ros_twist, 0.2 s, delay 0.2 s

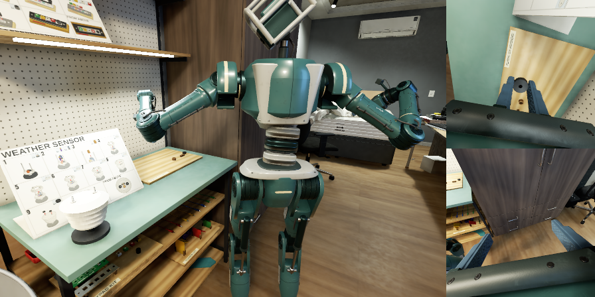R 265 -489 342, 70 48 -53, 66 -72 22, 110. L 224 564 197, 6 -3 -100, 53 84 1, 25. Base. Camera -868 270 504, 95 -5 -31, -5 -100 1

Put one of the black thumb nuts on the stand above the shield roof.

right_twist: {linear: {x: 0.000, y: 0.000, z: 0.000}, angular: {x: 0.00, y: 0.00, z: 0.00}}
right_gripper: {position: 0.110}
left_twist: {linear: {x: -0.215, y: 0.093, z: 0.023}, angular: {x: -0.06, y: -0.18, z: 0.45}}
left_gripper: {position: 0.000}
cmd_vel: {linear: {x: 0.000, y: 0.000}, angular: {z: 0.00}}
